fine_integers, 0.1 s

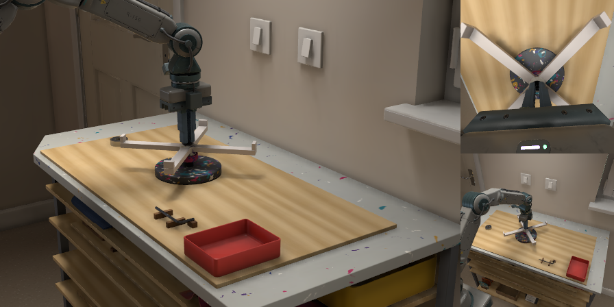R 670 -85 97, 1 1 -100, 100 3 1, 8. Camera -107 -1462 599, 52 79 -33, 84 -55 -1
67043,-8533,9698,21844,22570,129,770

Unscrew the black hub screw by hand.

67131,-8667,9678,15296,27423,149,542
